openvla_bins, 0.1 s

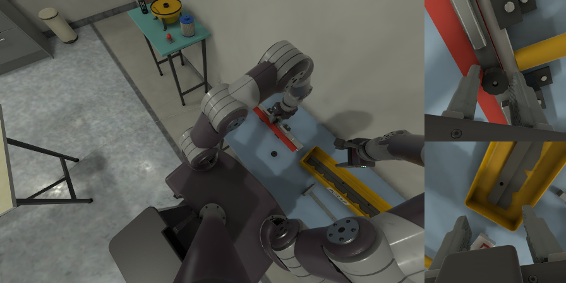R 536 63 590, 16 24 96, -18 96 -21, 65. L 337 -115 750, 0 38 93, 100 -5 2, 37. Base. Camera 734, 0 -38 -93

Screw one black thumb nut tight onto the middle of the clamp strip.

128 128 128 128 128 128 175 128 128 128 128 113 91 99 128 128 128
